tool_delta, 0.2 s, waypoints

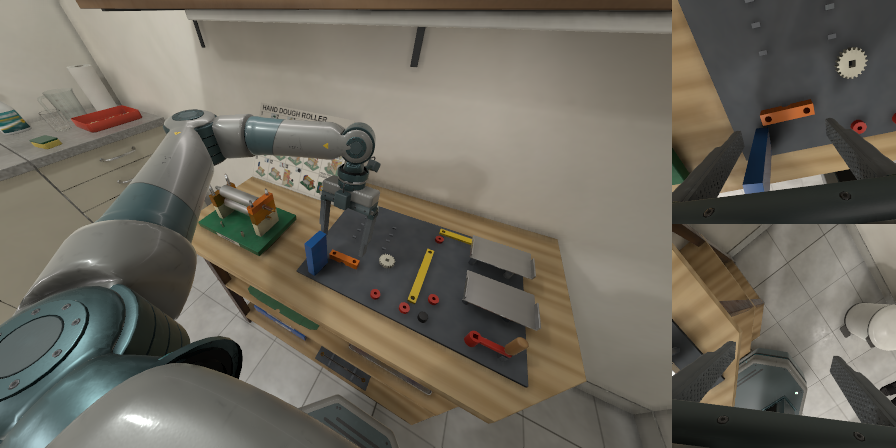R 559 360 9, 0 100 0, 29 0 -96, 128. L 17 454 399, -10 98 -17, 84 -1 -55, 110. Base. Head 29 44. Camera 544, 0 70 72, 100 0 0

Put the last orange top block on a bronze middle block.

R500500500 L504508517500499493500 B500500500 E500500
